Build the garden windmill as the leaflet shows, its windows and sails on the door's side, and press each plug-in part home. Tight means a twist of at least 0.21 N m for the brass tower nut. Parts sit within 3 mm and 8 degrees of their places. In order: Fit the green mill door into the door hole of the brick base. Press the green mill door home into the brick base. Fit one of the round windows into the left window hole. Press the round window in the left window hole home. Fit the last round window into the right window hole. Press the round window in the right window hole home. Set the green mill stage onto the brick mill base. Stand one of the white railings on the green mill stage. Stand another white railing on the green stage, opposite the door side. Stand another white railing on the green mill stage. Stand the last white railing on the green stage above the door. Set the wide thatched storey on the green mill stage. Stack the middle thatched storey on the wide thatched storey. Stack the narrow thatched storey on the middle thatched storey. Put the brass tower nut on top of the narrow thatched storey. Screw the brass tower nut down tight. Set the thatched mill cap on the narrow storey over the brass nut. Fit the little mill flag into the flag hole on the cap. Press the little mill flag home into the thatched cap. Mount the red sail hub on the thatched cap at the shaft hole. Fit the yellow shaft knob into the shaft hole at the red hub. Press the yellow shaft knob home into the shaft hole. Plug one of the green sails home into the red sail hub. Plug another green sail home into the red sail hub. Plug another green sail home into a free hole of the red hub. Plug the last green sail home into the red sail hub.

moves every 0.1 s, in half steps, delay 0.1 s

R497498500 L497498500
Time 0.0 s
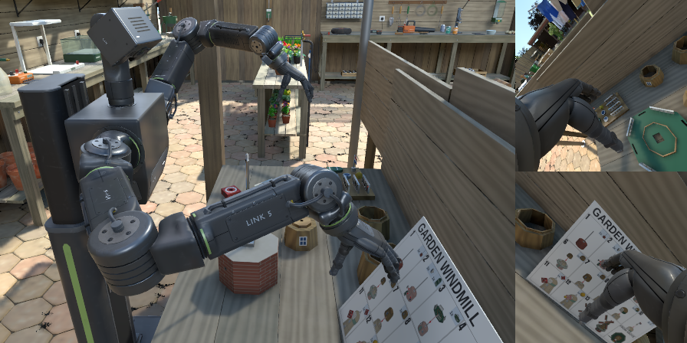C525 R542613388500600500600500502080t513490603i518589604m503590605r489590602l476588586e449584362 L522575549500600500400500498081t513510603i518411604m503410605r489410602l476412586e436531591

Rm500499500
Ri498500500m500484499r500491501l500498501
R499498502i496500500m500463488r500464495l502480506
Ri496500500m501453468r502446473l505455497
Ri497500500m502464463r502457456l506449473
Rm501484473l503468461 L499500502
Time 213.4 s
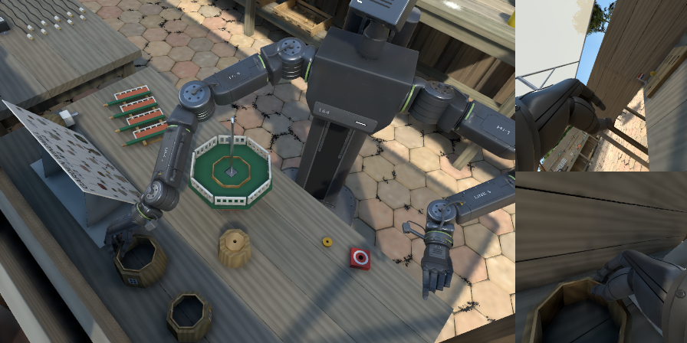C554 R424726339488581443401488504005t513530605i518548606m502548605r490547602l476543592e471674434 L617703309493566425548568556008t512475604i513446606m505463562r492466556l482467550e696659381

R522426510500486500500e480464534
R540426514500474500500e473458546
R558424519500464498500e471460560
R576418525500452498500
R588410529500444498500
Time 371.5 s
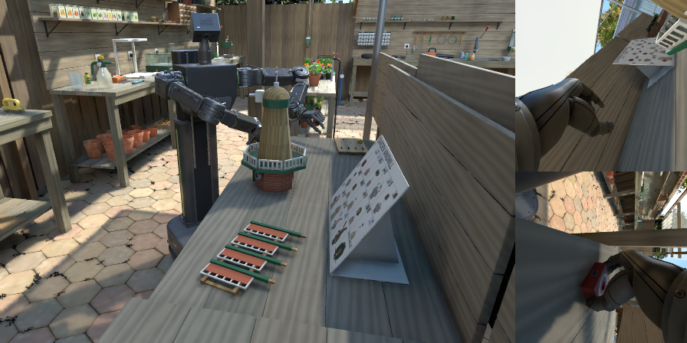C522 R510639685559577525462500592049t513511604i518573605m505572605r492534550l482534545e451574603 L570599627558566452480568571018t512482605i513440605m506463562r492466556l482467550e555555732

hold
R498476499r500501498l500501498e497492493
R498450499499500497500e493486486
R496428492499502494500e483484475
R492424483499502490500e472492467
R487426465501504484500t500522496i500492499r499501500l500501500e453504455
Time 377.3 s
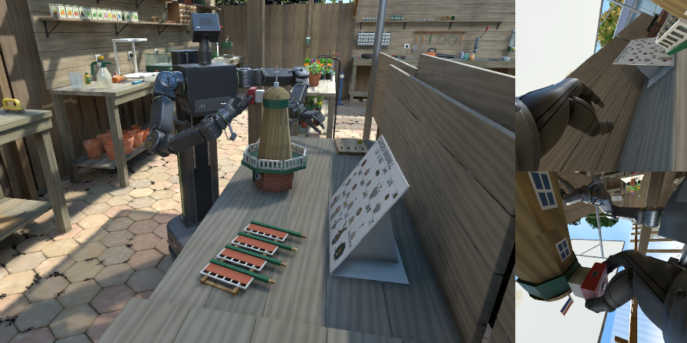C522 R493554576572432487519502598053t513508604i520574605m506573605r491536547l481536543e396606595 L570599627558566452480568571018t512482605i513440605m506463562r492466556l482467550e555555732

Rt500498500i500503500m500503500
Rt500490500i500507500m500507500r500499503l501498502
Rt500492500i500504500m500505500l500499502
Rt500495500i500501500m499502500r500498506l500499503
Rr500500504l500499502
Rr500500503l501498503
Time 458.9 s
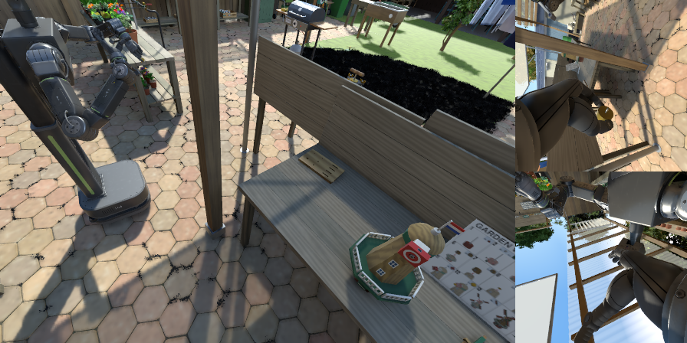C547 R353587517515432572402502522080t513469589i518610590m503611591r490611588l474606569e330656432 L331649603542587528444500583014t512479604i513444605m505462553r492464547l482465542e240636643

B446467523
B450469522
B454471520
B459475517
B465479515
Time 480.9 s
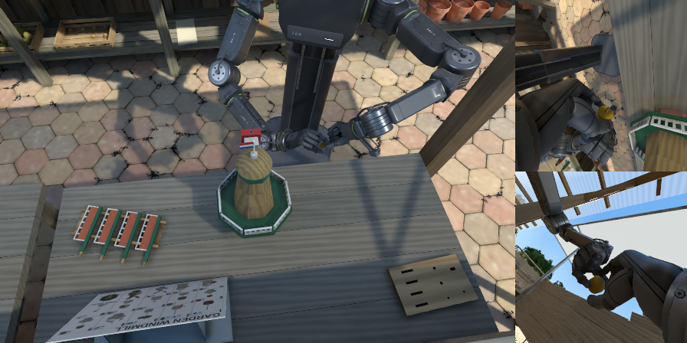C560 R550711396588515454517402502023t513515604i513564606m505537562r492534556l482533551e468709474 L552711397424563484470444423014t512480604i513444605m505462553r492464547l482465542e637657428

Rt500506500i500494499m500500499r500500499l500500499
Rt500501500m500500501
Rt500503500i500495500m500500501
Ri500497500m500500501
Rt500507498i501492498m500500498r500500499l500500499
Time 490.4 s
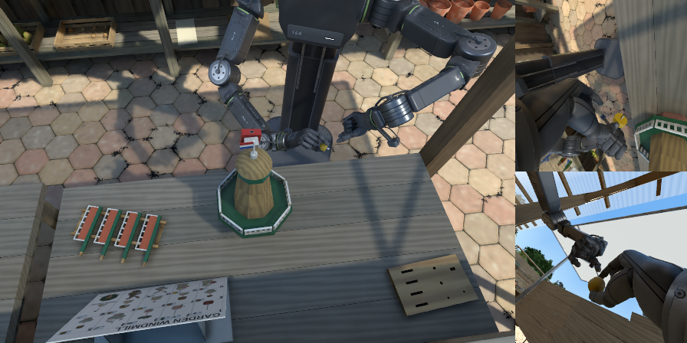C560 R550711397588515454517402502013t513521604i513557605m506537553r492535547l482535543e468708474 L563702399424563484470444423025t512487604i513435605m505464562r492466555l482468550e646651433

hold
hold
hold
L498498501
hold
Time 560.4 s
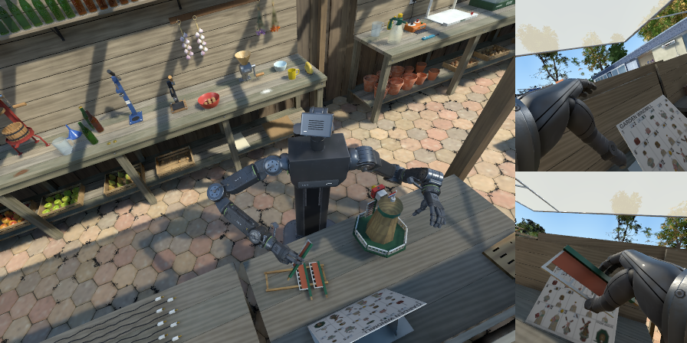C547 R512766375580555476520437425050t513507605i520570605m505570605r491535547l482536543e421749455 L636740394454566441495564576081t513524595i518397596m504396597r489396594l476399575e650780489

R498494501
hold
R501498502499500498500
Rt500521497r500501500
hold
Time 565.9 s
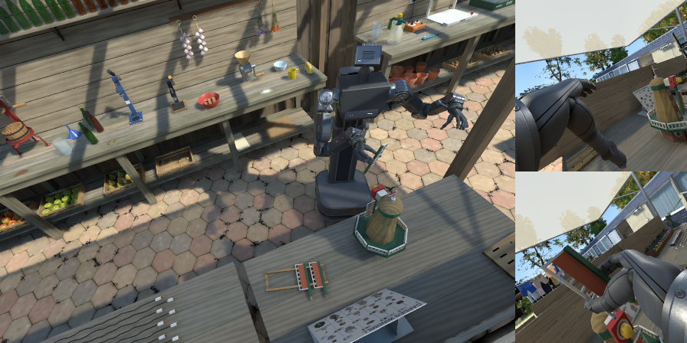C547 R608720464561508421424478439051t513507604i520570605m505570605r491536547l482536543e568780550 L720740523454566441494564576081t513524595i518397596m504396597r489396594l476399575e733780618

R531516427510546458500e585450460
R528514441509538465500e562448463
R517508464505526478500e539460474
hold
hold
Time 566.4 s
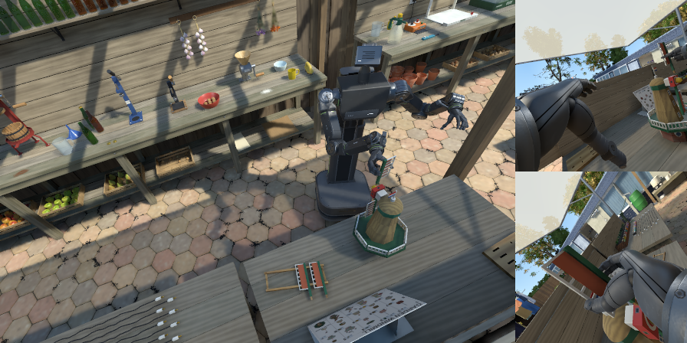C547 R614723449536501407407507464051t513507604i520570605m505570605r491536547l482536543e584771542 L720740523454566441494564576081t513524595i518397596m504396597r489396594l476399575e733780618

hold
hold
hold
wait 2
R498498505
hold
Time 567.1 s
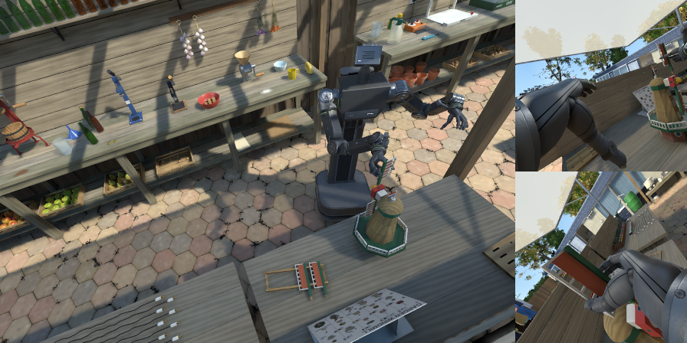C547 R614723448534501406406508466051t513507604i520570605m505570605r491536547l482536543e584770542 L720740523454566441494564576081t513524595i518397596m504396597r489396594l476399575e733780618

hold
R499498503
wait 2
R500504504492498497500e483504501
R501508506485496496500e470508502
R498510505e470508502
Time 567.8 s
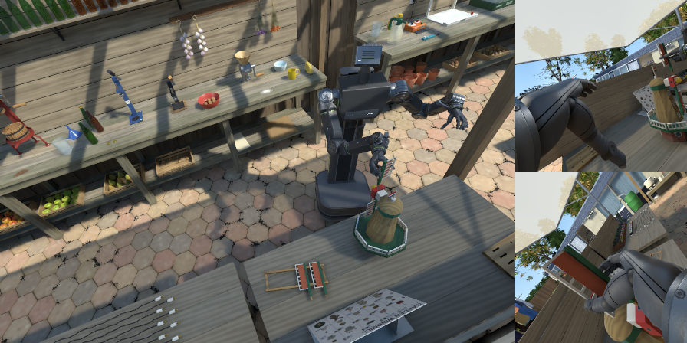C547 R615723448535499406407508465051t513507604i520570605m505570605r491536547l482536543e584770542 L720740524454566441494564576081t513524595i518397596m504396597r489396594l476399575e733780618

hold
R497500503497498499500
hold
hold
hold
R497502503
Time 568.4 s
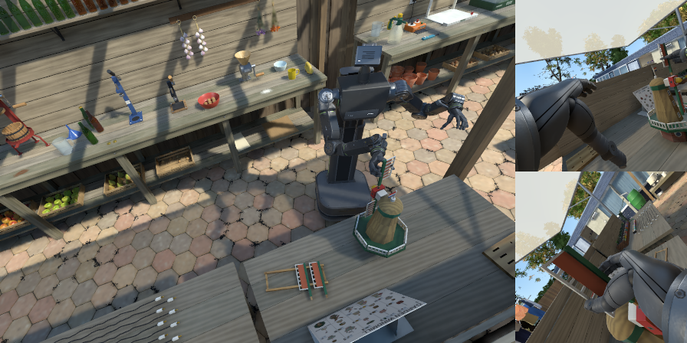C547 R615724449536494407407507463051t513507604i520570605m505570605r491536547l482536543e580771542 L720740524454566441494564576081t513524595i518397596m504396597r489396594l476399575e733780618

R499504503
R499506503
R499506503
R499508503
R497510503
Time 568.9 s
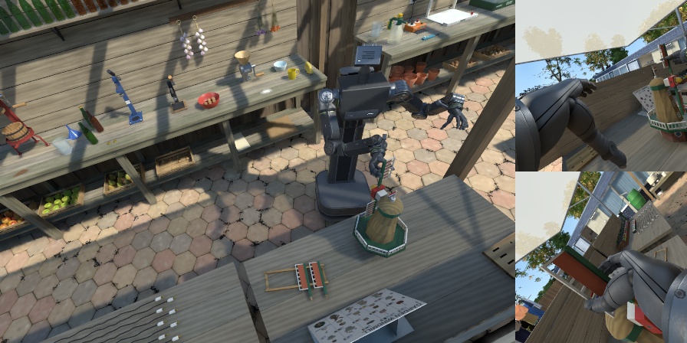C547 R615725449536494407407507463051t513507604i520570605m505570605r491536547l482536543e580771542 L720740523454566441494564576081t513524595i518397596m504396597r489396594l476399575e733780618

R497508503
R497504503498502501500
hold
hold
hold
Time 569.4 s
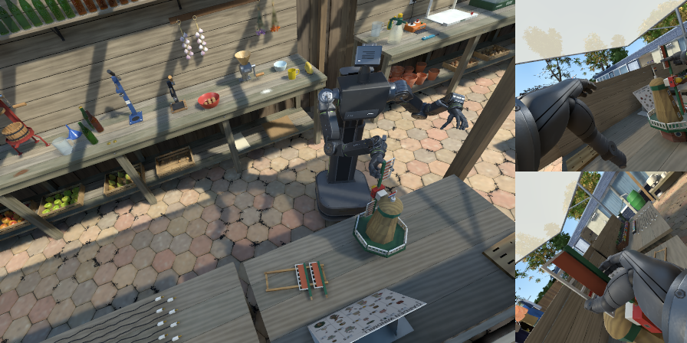C547 R615727449536493407407507464051t513507604i520570605m505570605r491536547l482536543e580772543 L720740523454566441494564576081t513524595i518397596m504396597r489396594l476399575e733780618

hold
hold
R499504503t501526496i498487499m501486497
R499510503t503541489i498479496m500479494l500499500
R499514503t504546485i498476495m500477493
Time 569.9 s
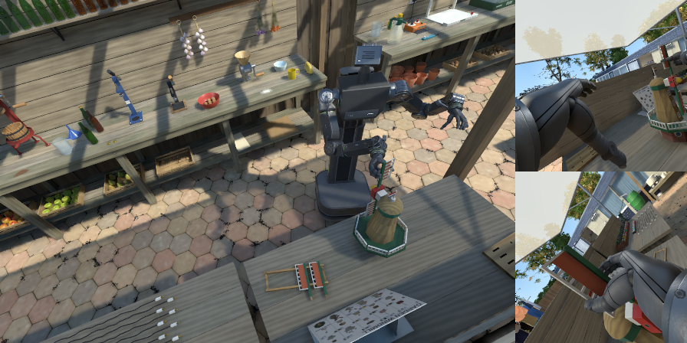C547 R615727449536493407407507464050t513507604i519570605m506570605r491536547l482536543e580772543 L720740524454566441494564576081t513524595i518397596m504396597r489396594l476399575e733780618

R499516503t504548483i498474494m499475492
R497516503
R497516503
R497518503
R498522501502500499500
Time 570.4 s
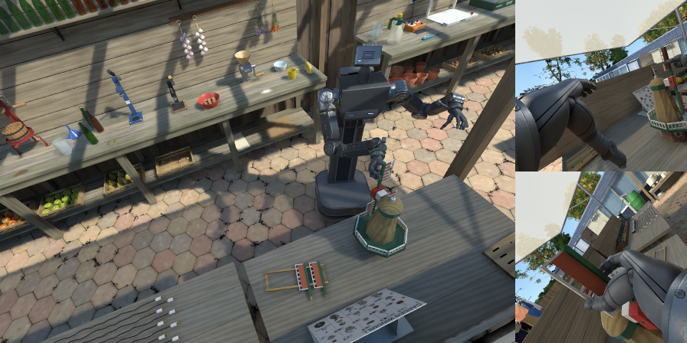C547 R615730449536493407407506464049t513507605i520569605m506569605r491536547l481535543e580774544 L720740524454566441494564576081t513524595i518397596m504396597r489396594l476399575e733780618

R497526499
R497526499
R497524499
Rt501548482
hold
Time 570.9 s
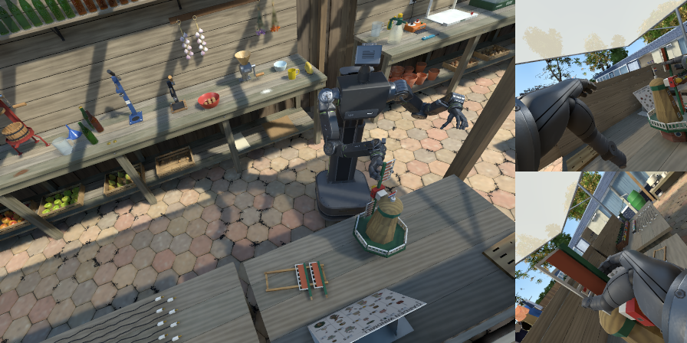C547 R616732450536492407407506464049t517507605i520569605m507569605r491536547l481535543e580775545 L720740524454566441494564576081t513524595i518397596m504396597r489396594l476399575e733780618

hold
hold
R497506497502500499500t499545485i498477495m497476493
R500500500502500504500t498537490i498481497m497480495e494494496
R508502503497500512500t497530494i498485498m498484496
R522506510490500526500t496524496i498488498m499487497
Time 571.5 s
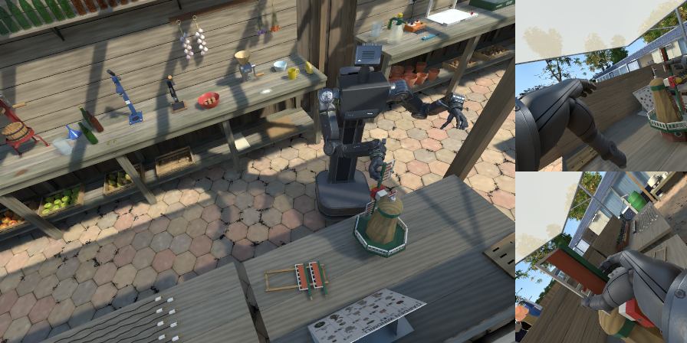C547 R616732449536493407407505464050t519507605i520569605m506569605r491536547l481535543e580775545 L720740524454566441494564576081t513524595i518397596m504396597r489396594l476399575e733780618

R539516518481500546500t496522497i499489499m499488498
R555526526474500564500
R561540528467500578500t497522497i499490499m499489498e469508505
R561552528464500586500e461504502
R555564526464500591500e458498499
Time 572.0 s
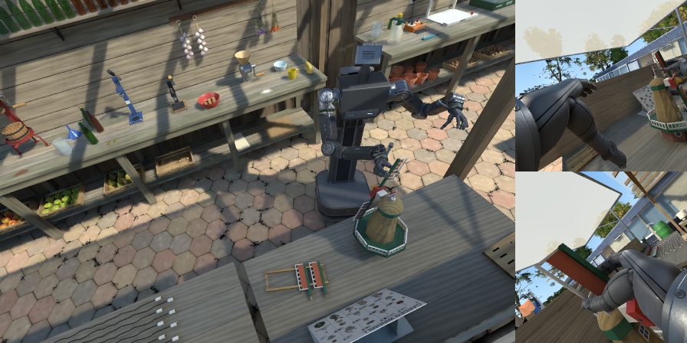C547 R626736453538492408413463467051t517506605i520569605m506569605r491536547l481535543e577776546 L720740524454566441494564576081t513524595i518397596m504396597r489396594l476399575e733780618

R549572522464500591500e457494497
R539580518464500591500
R528584514464500591500
R516586511463500589500
R506584504466500585500
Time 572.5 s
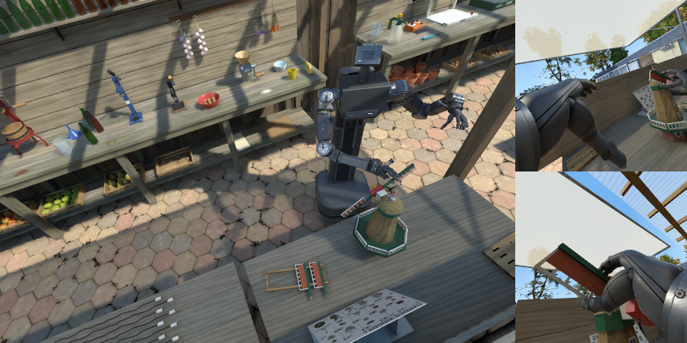C547 R636751458542495409456412485051t517506604i520569605m506569605r491536547l481535543e568775545 L720740524454566441494564576081t513524595i518397596m504396597r489396594l476399575e733780618

R496574502471500572500t499521498
R493558499477500556500
R491536500485498535500
hold
R494504501499500507500
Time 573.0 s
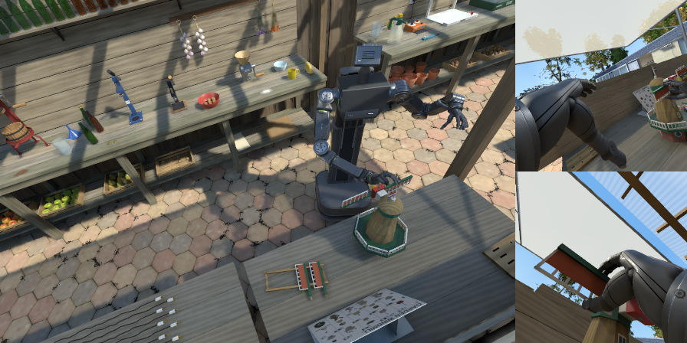C547 R637764458544497410498400502051t517505605i520569605m506569605r491536547l481535543e562772544 L720740524454566441494564576081t513524595i518397596m504396597r489396594l476399575e733780618

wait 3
Rt500511500i500495500m499495499
Rt499500500i500500501m500499500
Rt500499500i500501500m500501500
Rt500499500i500502500m500502500
Rt500499500i500502499m500502500
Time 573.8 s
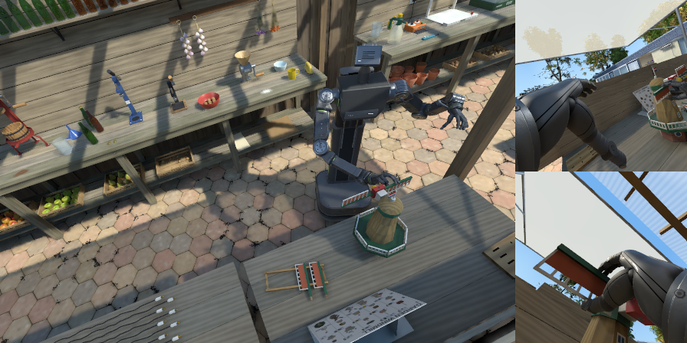C547 R636764458544498410500400502054t517503605i520570606m506570605r491536547l481535543e561771544 L720740524454566441494564576081t513524595i518397596m504396597r489396594l476399575e733780618

Rt500498500i500503500m500503500
Rt498494500i500508500m500508500r500498502l500500501
Rt497497500m499507500r500498503l501499504
Rr500499505
Rt498501500r500499504l500499502
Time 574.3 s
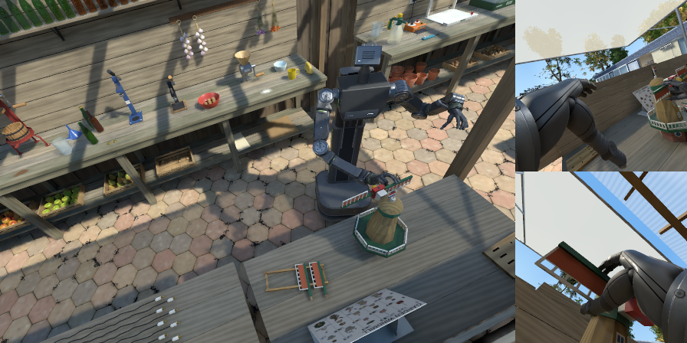C547 R636764458544498410499400502066t515498605i520577605m506578605r491534549l481534544e561771544 L720740523454566441494564576081t513524595i518397596m504396597r489396594l476399575e733780618

Rr500500502l501499503
Rr500500502
Rt499500500l501499502
Rr500500502l500500502
Rr500500502
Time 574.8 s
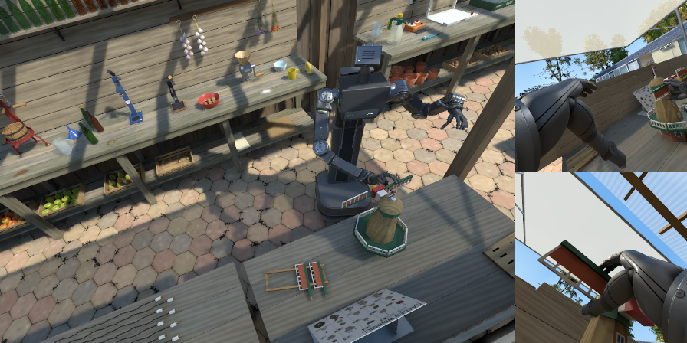C547 R636764458544498410499400502067t513499605i520579605m505579605r491534553l482533549e561771544 L720740524454566441494564576081t513524595i518397596m504396597r489396594l476399575e733780618

hold
hold
Lt500499501i500502502m500501501r500501500
Lt501495503i501505504m500504503r500516504l500506505
Lt501491506i502510507m501508506r500554496l502532514
Lt497488506i502511506m502508505r502565475l505560500
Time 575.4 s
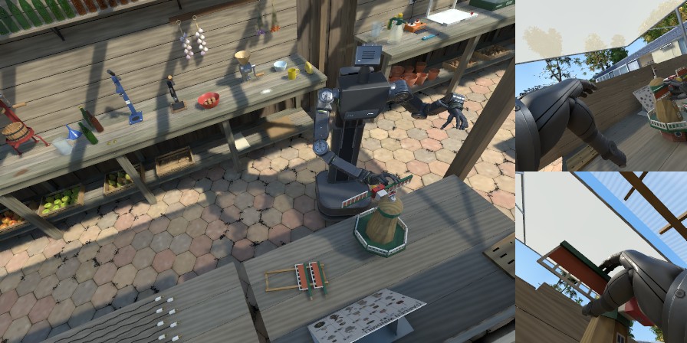C547 R636764458544498410499400502067t513499605i520579605m505579605r491534555l482533550e561771544 L720740524454566441494564576081t513523596i518399598m504397598r489400595l476401577e733780618

Lt499491505m501509505r503548460l506559473
Lt501495502i500505502m501507503r502519466l505535464
Lt501498501l502509474
Ll500501492
Lr500500498l501500498
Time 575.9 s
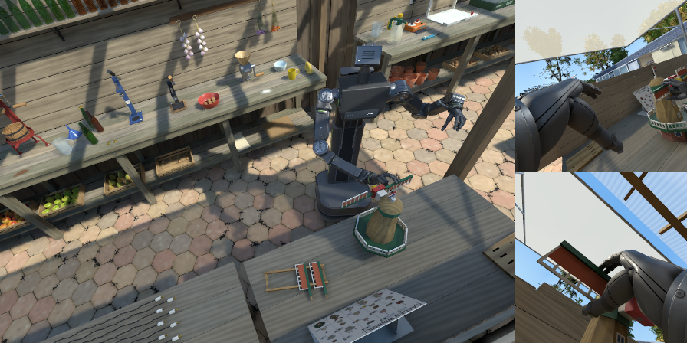C547 R636764458544498410499400502067t513499605i520579605m505579605r491534555l482533550e561771544 L720740524454566441494564576081t513511603i520410604m505409605r491466558l482468554e733780618

Ll500500498
R491498515
R480498538
R464500558
R453500565503502503500
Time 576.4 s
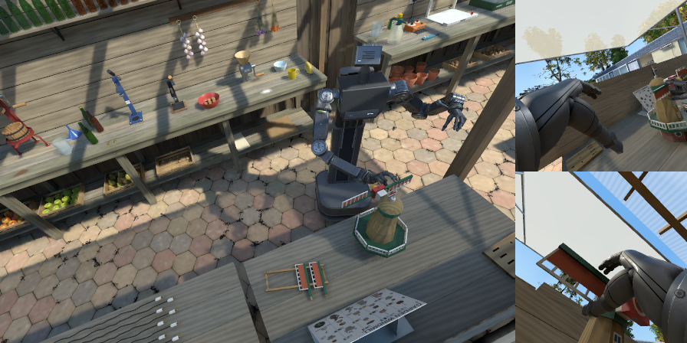C547 R635764461544498410499400502067t513499605i520579605m505579605r491534555l482533550e559772545 L720740523454566441494564576081t512511603i520410604m506410605r491466556l482468551e733780618

R440502557509506505500
R429504547513510509500
R410504538518516512500e412494548
R391506536523520516500e400484556
R375506534528524518500e394472561
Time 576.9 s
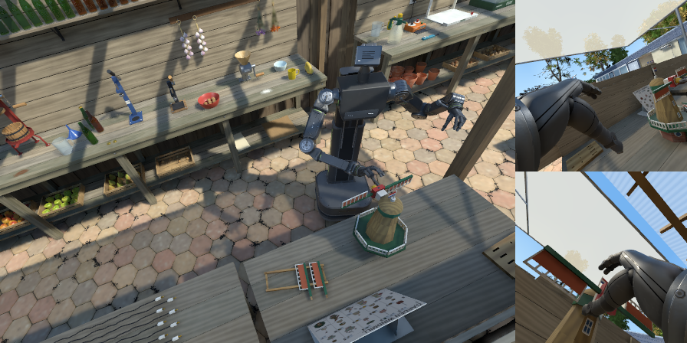C547 R620765471537508408505400493067t513499605i520579605m505579605r491534555l482533550e543774554 L720740523454566441494564576081t512511603i520410604m506410605r491466556l482468551e733780618

R368506533531526521500e395464565
R365506532531526521500e400452565
R368508533532526523500e406442564
R367508531532528523500e414434563
R367508531532528523500e422428561
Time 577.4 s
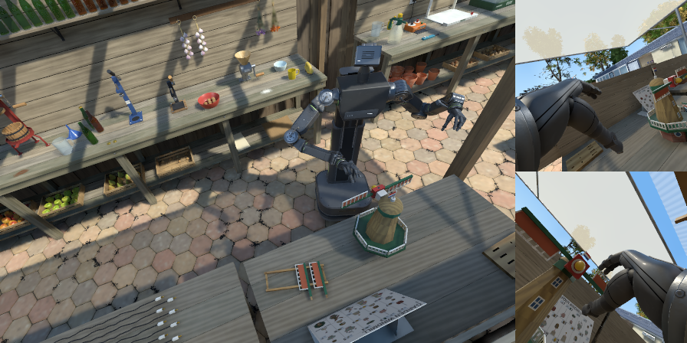C547 R592768477517534407516406469067t513499605i520579605m505579605r491534555l482533550e521766567 L719740524454566441494564576081t512511603i520410604m506410605r491466556l482468551e733780618

R367508531531528521500e429424562
R365508532531528521500e437420561
R367508531533528520500
R367510531534528522500
R377510529531526521500
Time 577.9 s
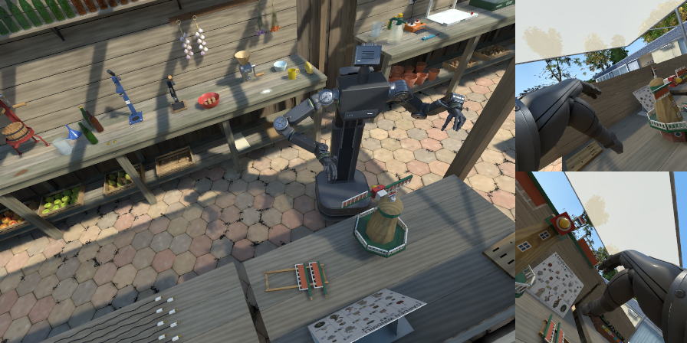C547 R563771484492555417521419445067t513499605i520579605m505579605r491534555l482533550e506750580 L719740524454566441494564576081t512511603i520410604m506410605r491466556l482468551e733780618

R392506524526522519500
R422504517518516512500
R457502511
R483500506505504502500
hold
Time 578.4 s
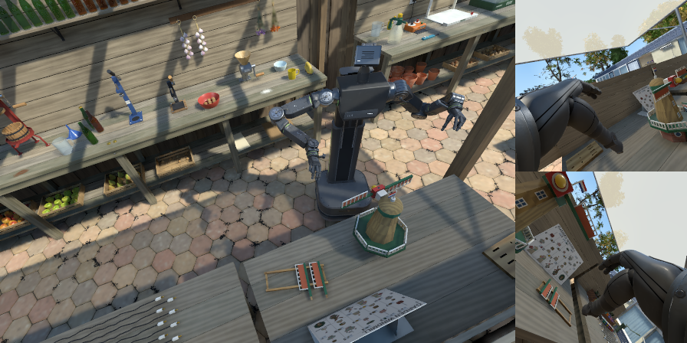C547 R545772488477565428521431431067t513499605i520579605m505579605r491534555l482533550e501739590 L719740524454566441494564576081t512511603i520410604m506410605r491466556l482468551e733780618

R499498503
hold
hold
B501498499
B503495499
B506490498
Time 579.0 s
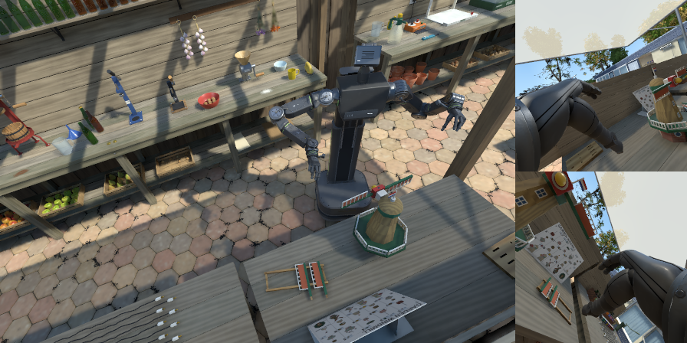C547 R544772488476566429521432430067t513499605i520579605m505579605r491534555l482533550e500739590 L719740523454566441494564576081t512511603i520410604m506410605r491466556l482468551e733780618

B509486496
B512482494
B515478494
B517474493
B520470492
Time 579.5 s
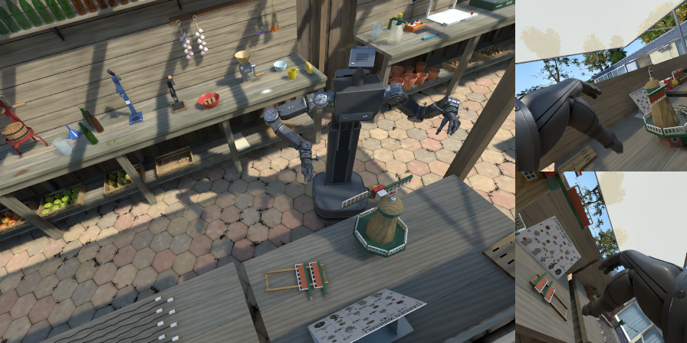C547 R533772484475566429519432430067t513499605i520579605m505579605r491534555l482533550e492739587 L708740516453566442496564576081t512511603i520410604m506410605r491466556l482468551e725780611

B522466491
B524462490
B526459489
B528456488
B530453487
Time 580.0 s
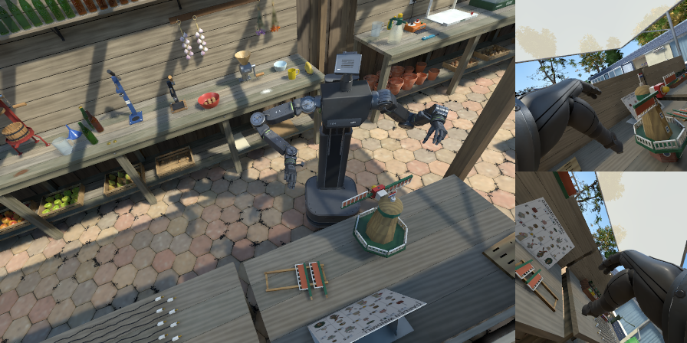C547 R508772476473566430517432429067t513499605i520579605m505579605r491534555l482533550e472739580 L684740501451566444499564577081t512511603i520410604m506410605r491466556l482468551e706780596

B532451486
B534448486
B535445485
B537443485
B538441484
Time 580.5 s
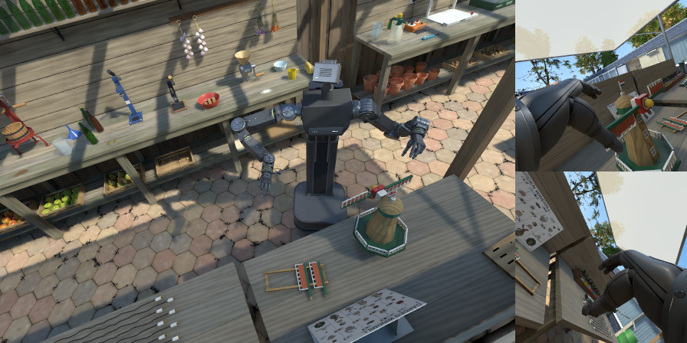C547 R473772465469566432513432428067t513499605i520579605m505579605r491534555l482533550e443739572 L650740482448566446503564577081t512511603i520410604m506410605r491466556l482468551e677780576

B539439484
B539438483
B540437483
B541436482
B542435482
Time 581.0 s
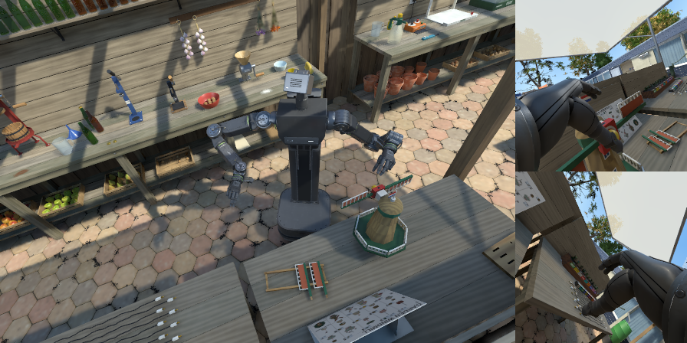C547 R430772456465566434509432428067t513499605i520579605m505579605r491534555l482533550e407739564 L608740461445566450507564576081t512511603i520410604m506410605r491466556l482468551e641780554

B541435482
B541435483
B541435483
B541436483
B541437483
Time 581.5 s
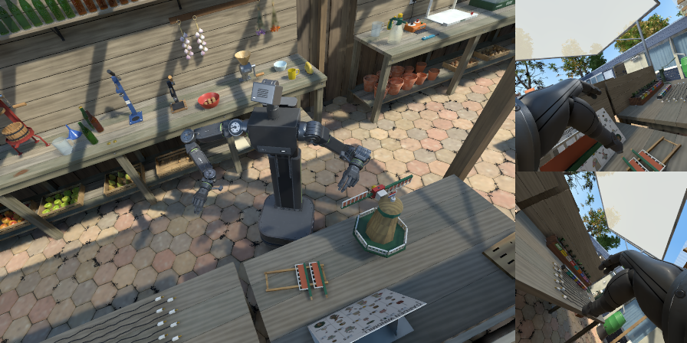C547 R384772448461566436504432427067t513499605i520579605m505579605r491534555l482533550e369739558 L562740442441566453512564576081t512511603i520410604m506410605r491466556l482468551e602780533

B540438483
B539439483
B538440484
B537442484
B536444485
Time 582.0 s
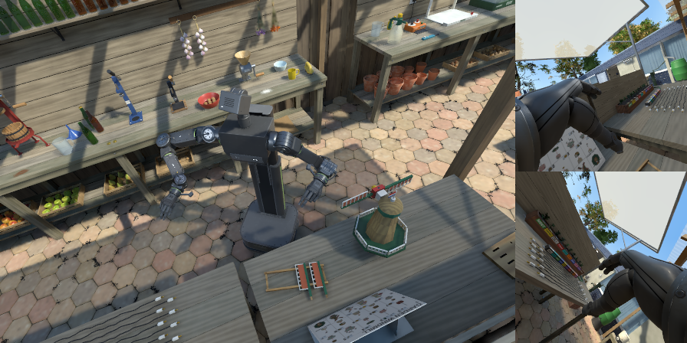C547 R341772444457566439499432427067t513499605i520579605m505579605r491534555l482533550e332738554 L518740427439566457517564575081t512511603i520410604m506410605r491466556l482468551e563780515

B534447485
B533449486
B531452487
B529455488
B527458489
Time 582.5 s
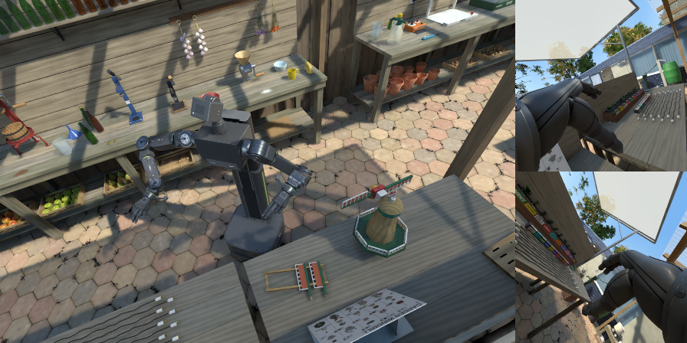C547 R304773442454566441496432427067t513499605i520579605m505579605r491534555l482533550e300738553 L480740416437566460521564574081t512511603i520410604m506410605r491466556l482468551e529780501

B525462490
B523465491
B520469491
B518472492
B515476493
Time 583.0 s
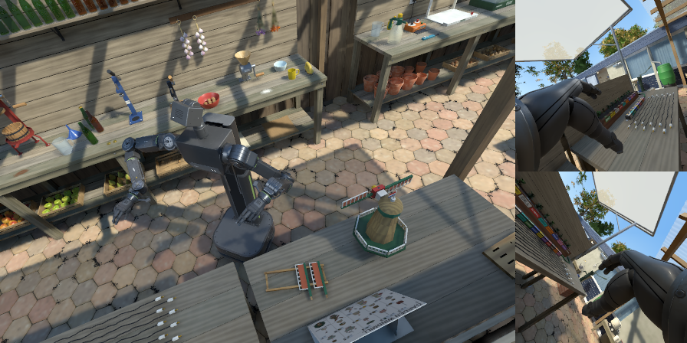C547 R278773442452566443493432427067t513499605i520579605m505579605r491534555l482533550e278738553 L453740410435566462524564573081t512511603i520410604m506410605r491466556l482468551e504780493

B513480495
B510485496
B507489497
B505493498
hold
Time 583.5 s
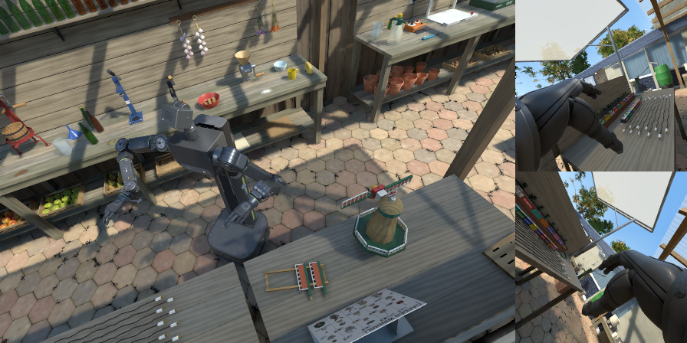C547 R266773443451566443492432427067t513499605i520579605m505579605r491534555l482533550e267738554 L441740407435566464525564573081t512511603i520410604m506410605r491466556l482468551e492780489

hold
hold
hold
hold
hold
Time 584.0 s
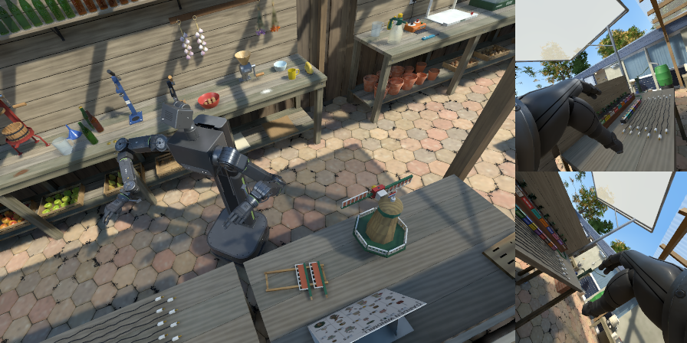C547 R267772443451566443492432427067t513499605i520579605m505579605r491534555l482533550e266739554 L441740407434566464525564573081t512511603i520410604m506410605r491466556l482468551e491780489

Le512488508
Le536464526
Le556438541
Le563420546
Le560412545
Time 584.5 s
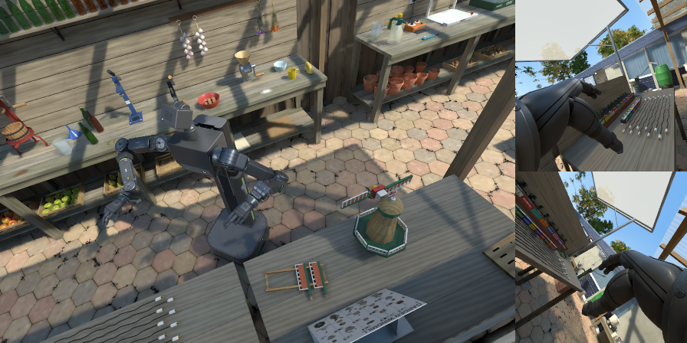C547 R266772443451566443492432427067t513499605i520579605m505579605r491534555l482533550e266739554 L441740407435566464525564573081t512511603i520410604m506410605r491466556l482468551e495775492

Le555408539
Le549408535
Le542408529
Le535408524
L507488501495496502500t500495501i500509501m500506500e521438521
